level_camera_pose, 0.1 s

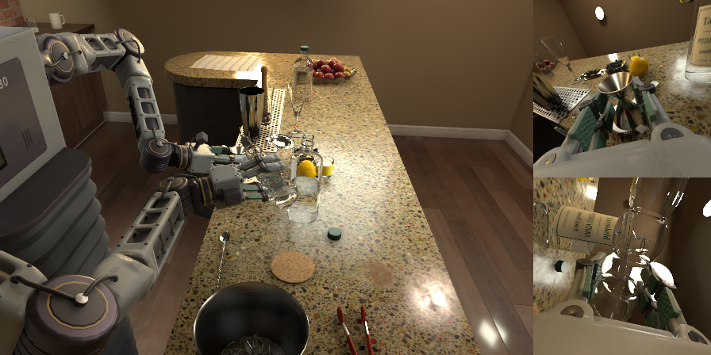R 24 477 776, 95 -6 32, -3 -99 -12, 60. L -81 559 996, 88 27 40, 42 0 -91, 38. Camera 644, 1 53 85, 100 -1 0
R506619444595494532497401488060 L480640499588527540542500409038

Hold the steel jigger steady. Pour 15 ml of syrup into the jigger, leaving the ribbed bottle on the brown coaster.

R506622445594493533494400495050 L480640499588527540542500409030
